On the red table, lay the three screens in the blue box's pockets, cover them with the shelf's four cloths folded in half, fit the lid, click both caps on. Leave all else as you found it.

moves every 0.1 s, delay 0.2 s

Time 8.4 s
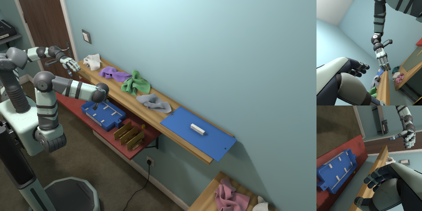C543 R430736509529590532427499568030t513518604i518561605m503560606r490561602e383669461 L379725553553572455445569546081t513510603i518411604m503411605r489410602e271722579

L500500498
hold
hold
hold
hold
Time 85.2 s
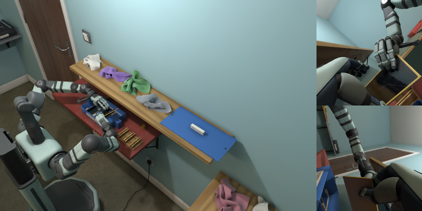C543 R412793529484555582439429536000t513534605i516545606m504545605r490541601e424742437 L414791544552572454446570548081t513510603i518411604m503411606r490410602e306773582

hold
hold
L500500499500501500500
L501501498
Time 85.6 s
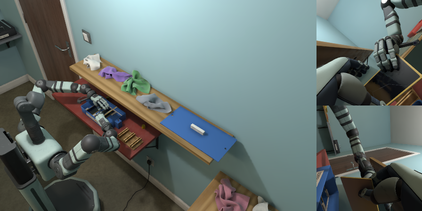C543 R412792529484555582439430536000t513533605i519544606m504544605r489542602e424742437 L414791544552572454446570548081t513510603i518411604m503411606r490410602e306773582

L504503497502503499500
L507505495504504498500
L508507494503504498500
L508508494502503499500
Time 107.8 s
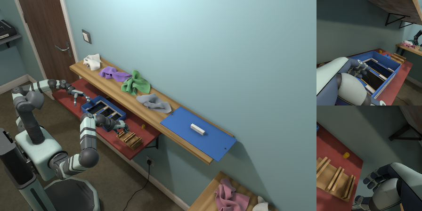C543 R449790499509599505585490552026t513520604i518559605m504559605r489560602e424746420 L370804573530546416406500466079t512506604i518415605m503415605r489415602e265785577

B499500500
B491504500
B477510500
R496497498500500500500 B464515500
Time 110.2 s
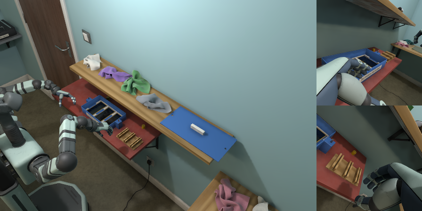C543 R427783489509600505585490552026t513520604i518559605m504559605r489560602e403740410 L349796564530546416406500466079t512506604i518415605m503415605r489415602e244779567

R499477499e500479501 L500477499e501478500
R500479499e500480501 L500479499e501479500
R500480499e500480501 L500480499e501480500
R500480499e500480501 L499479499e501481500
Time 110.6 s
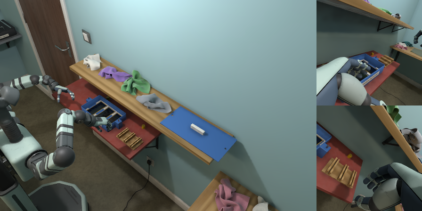C543 R427772489509600505585490552026t513520604i518559605m504559605r489560602e402731410 L349786564530546416406500466079t512506604i518415605m503415605r489415602e244770567

R500481499e501480501 L499480499e500481500
R499479499e501479501 L500479499e501479500
R499478499e500479501 L500479499e501479500
R500479499e500479501 L500479499e501479500
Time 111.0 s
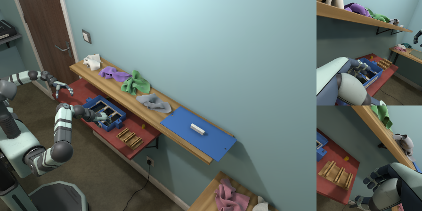C543 R427763489509600505585490552026t513520604i518559605m504559605r489560602e402722410 L349777564530546416406500466079t512506604i518415605m503415605r489415602e244761567

R500481499e501480501 L499480499e501480500
R500480499e501480501 L499479499e501479500
R500479498e501480501 L500479498e501479500
R499478498e500479501 L500478498e501479500
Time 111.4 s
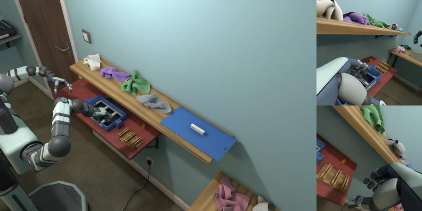C543 R427754489509600505585490552026t513520604i518559605m504559605r489560602e402712410 L349768564530546416406500466079t512506604i518415605m503415605r489415602e244752567

R499480499e500480501 L500480499e501480500
R499481499e501481501 L499480499e501480500
R500480499e501481501 L499480499e501480500
R500481499e501480501 L500480499e501481501
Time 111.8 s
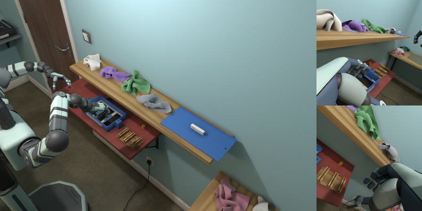C543 R427745489509600505585490552026t513520604i518559605m504559605r489560602e402704410 L349759564530546416406500466079t512506604i518415605m503415605r489415602e244743567

R500480499e500479501 L500479499e501480501
R500479498e500479501 L499479499e501479500
R499479498e500480501 L499479498e501479500
R499480499e501480501 L500480498e501479500
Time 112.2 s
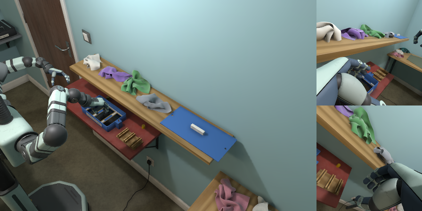C543 R427737489509600505585490552026t513520604i518559605m504559605r489560602e402695410 L349750564530546416406500466079t512506604i518415605m503415605r489415602e244734567

R500480499e501480501 L500480499e501479501
R500479499e501479501 L500479499e501479501
R499480498e501479501 L499479499e501479500
R499482498e502480501 L499482498e501479500
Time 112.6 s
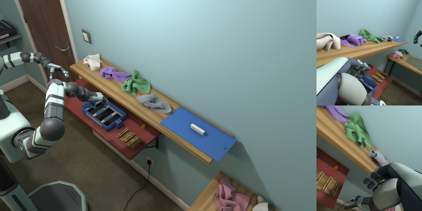C543 R427728489509600505585490552026t513520604i518559605m504559605r489560602e402686410 L349742564530546416406500466079t512506604i518415605m503415605r489415602e244725567

R500486499e502483501 L499486498e501482501
R500490499e501488501 L500490499e501488501
L500495499
hold
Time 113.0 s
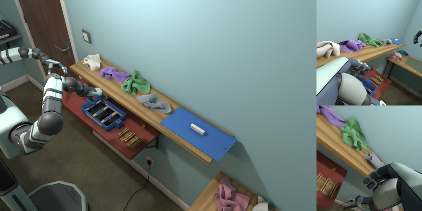C543 R427721489509600505585490552026t513520604i518559605m504559605r489560602e403677410 L349735564530546416406500466079t512506604i518415605m503415605r489415602e244717567

hold
hold
R500498499t500502500i500498500m500499500r500498500
R501499501t500503500
R504500505500502499500t500510498i499494499m500498500e497494508
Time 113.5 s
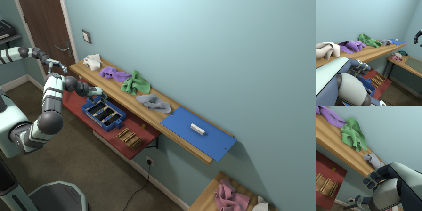C543 R427720489508600505585490552026t513520604i518559605m504559605r489560602e403676410 L349734564530546416406500466079t512506604i518415605m503415605r489415602e244716567

R509501510501504499500t500501500i499499500m499500500e494490513
R514501518501505498500m500499500
R518502524501506497500
R522503528501508497500
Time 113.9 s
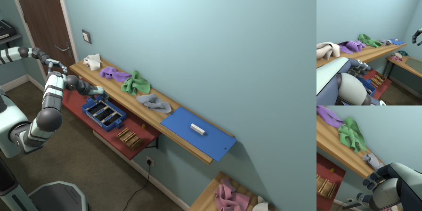C543 R430721492509599505586489549017t513526604i517555605m503557605r489558602e401674413 L349734564530546416406500466079t512506604i518415605m503415605r489415602e244715567

R523503529502509497500
R524503530502509497500e494494542
R523502529502508497500e492496542
R523502528502508497500
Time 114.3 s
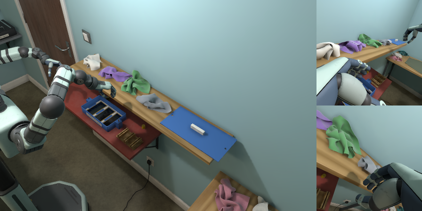C543 R439722504514599505591485539021t513523604i517556605m504557605r489558602e401671428 L349734564530546416406500466079t512506604i518415605m503415605r489415602e244715567

R522504527501508497500
R521506525501507497500
R520508522501506497500
R518509518501505497500
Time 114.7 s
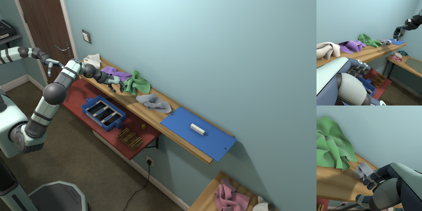C543 R449724517518598504595482527021t513523604i517556605m504557605r489558602e398671446 L349734564530546416406500466079t512506604i518415605m503415605r489415602e244715567

R517510516501504497500
R516510514501504497500
R516511514501504497500
R515510514501504497500
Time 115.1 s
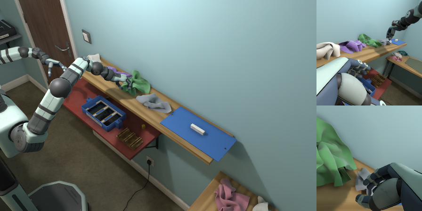C543 R457728527522598504596478519021t513523604i517556605m504557605r489558602e398676459 L349734564530546416406500466079t512506604i518415605m503415605r489415602e244715567

R514510513501504498500
R510507509501503498500
R507505506
R504502502500501499500
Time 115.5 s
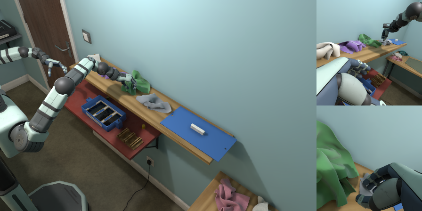C543 R464733534525597503596474513021t513523604i517556605m504557605r489558602e398683470 L349734564530546416406500466079t512506604i518415605m503415605r489415602e244715567

R502501499
hold
hold
hold
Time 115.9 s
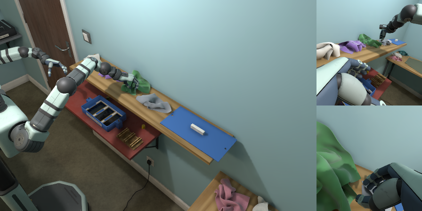C543 R466734536527596502596473511021t513523604i517556605m504557605r489558602e398686474 L349734564530546416406500466079t512506604i518415605m503415605r489415602e244716567

hold
hold
R500499497
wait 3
R500501498
R501503498
R502507498
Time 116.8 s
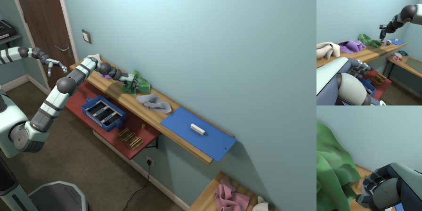C543 R467734536527596503596473511021t513523604i517556605m504557605r489558602e398686473 L349734564530546416406500466079t512506604i518415605m503415605r489415602e244715567

R503510498
R503513499
R503514499501500501500
R504514499
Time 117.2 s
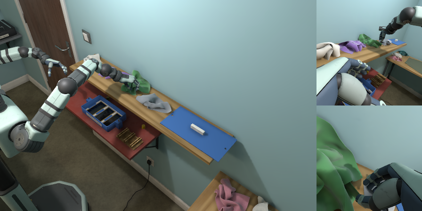C543 R467737536527596502596473511021t513523604i517556605m504557605r489558602e399687474 L349734564530546416406500466079t512506604i518415605m503415605r489415602e244715567

R503512499
R502507498
R501504498
hold
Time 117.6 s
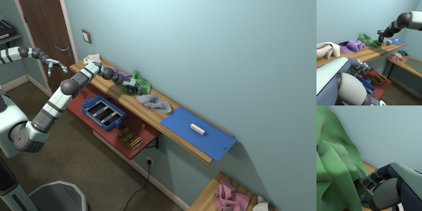C543 R469743537526596503596474511021t513523604i517556605m504557605r489558602e401690474 L349734564530546416406500466079t512506604i518415605m503415605r489415602e244715567

Rt500499500
hold
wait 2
Rt500500501i500498500m500499500r500499500
R500500499t500503500i500495500m500496500r500496500
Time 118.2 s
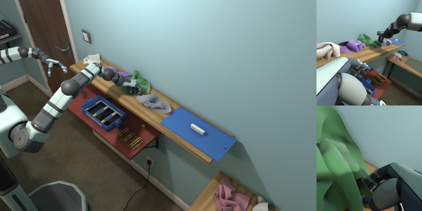C543 R469744537526596503596474511021t513523604i517556605m504557605r489558602e401690474 L349734564530546416406500466079t512506604i518415605m503415605r489415602e244715567

Rt500504500r500496500
Rt500505500i501495500m500496500r500496500
R500500498500500499500i501495500m500496500r500496500
Rt500504500i500495500m500496500r500496500
Rt500504500i500494500m500496500r500495500
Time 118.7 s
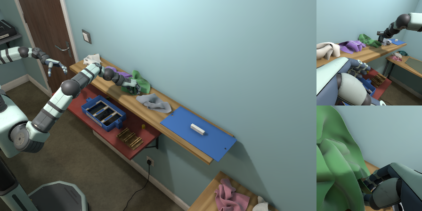C543 R469745537526596503596474511012t513527604i518551605m504552605r489553602e401690475 L349734564530546416406500466079t512506604i518415605m503415605r489415602e244715567

Rt500504500i500494500m500496500r500495500
Rt500504500i500494499m500496500r500495500
Rt500504500i500493498m500495500r500495500
Rt500505500m500495500r500495500
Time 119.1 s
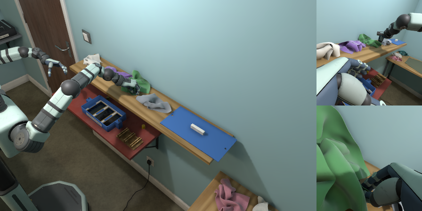C543 R469745537527596503596473511002t513531605i518545606m504547605r489547602e401690475 L349734564530546416406500466079t512506604i518415605m503415605r489415602e244715567

Rt500506500m500495500r500495500
Rt500505500m500495500r500495500
Rt500506498i499498499m500499499
Rt502519493i498491496m500495497
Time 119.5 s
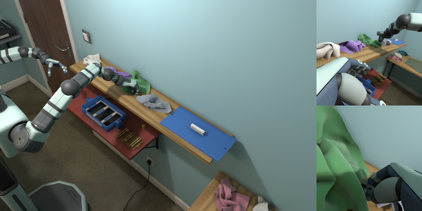C543 R469744537527596503596473511000t512532606i519543606m504543606r489541602e401690475 L349734564530546416406500466079t512506604i518415605m503415605r489415602e244715567

Rt504531486i497484493m501492495
Rt505538479i497479489m501489494
hold
hold
hold
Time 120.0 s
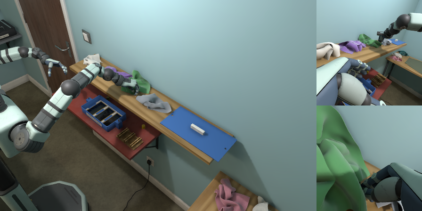C543 R469745537527596503596473511000t512534605i519543606m504542606r489539602e401690475 L349734564530546416406500466079t512506604i518415605m503415605r489415602e244715567

Rt506535480
R500499498
R500497498
R500494497
R499491497
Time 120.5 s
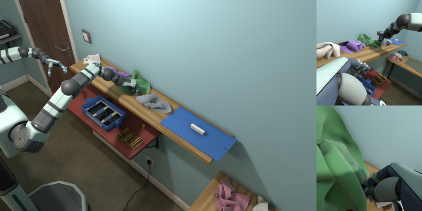C543 R469744537527596503596473511000t511535605i518542605m503542606r489539602e401690475 L349734564530546416406500466079t512506604i518415605m503415605r489415602e244715567

R499489497
R499487497
R499486497500500501500
R498485497500499501500
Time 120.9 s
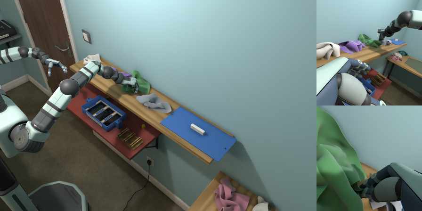C543 R469740536527596503596473511000t511535605i518542605m503542606r489539602e400689474 L349734564530546416406500466079t512506604i518415605m503415605r489415602e244715567

R497484497500498500500
R497481497500497500500
R496478497500496501500
R494476498500494501500
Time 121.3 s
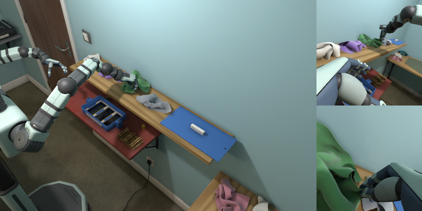C543 R468734536526596503596474513000t511535605i518542605m503542606r489539602e399686473 L349734564530546416406500466079t512506604i518415605m503415605r489415602e244716567

R493474499500493501500
R494474498500493501500
R494476498500493501500
R495481498500495501500
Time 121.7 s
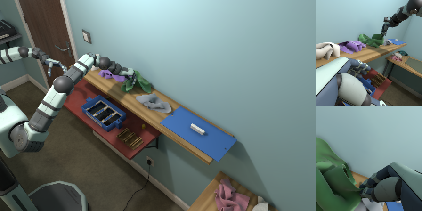C543 R466723536524597505594475521000t511535605i518542605m503542606r489539602e397682470 L349734564530546416406500466079t512506604i518415605m503415605r489415602e244716567

R497487499500497500500
R498492499500498500500
hold
R500499498
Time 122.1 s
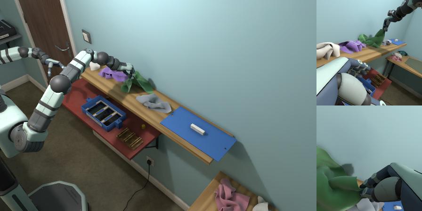C543 R464716536524597507593475528000t511535605i518542605m503542606r489539602e395679468 L349734564530546416406500466079t512506604i518415605m503415605r489415602e244715567

hold
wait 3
R500499498
R500498498
R499496497500499500500
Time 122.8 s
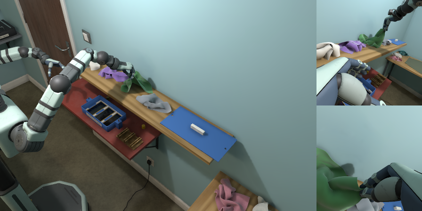C543 R464715537523597507593476528000t511535605i518542605m503542606r489539602e395678468 L349734564530546416406500466079t512506604i518415605m503415605r489415602e244715567

R499493497
R498487498501498500500
R498483498
R497478497500497500500
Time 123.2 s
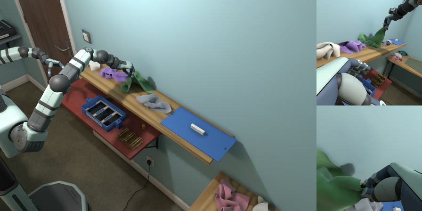C543 R464713536523597507592476529000t511535605i518542605m503542606r489539602e394678468 L349734564530546416406500466079t512506604i518415605m503415605r489415602e244715567

R497474497500497500500
R497471498500497500500
R497469497500496500500
R495468497500495500500e492509517
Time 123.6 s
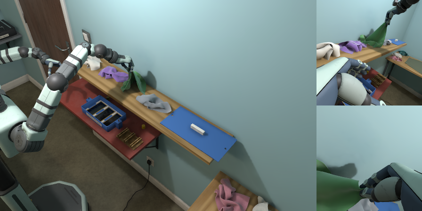C543 R463703536523597508591476533000t511535605i518542605m503542606r489539602e391677469 L349734564530546416406500466079t512506604i518415605m503415605r489415602e244715567

R494469497500496499500e493510517
R491472496500496499500e494505511 L501501498499499499500
R488476494500495500500e495498502 L502502498499498499500
R485482491500494501500 L502504497498497499500
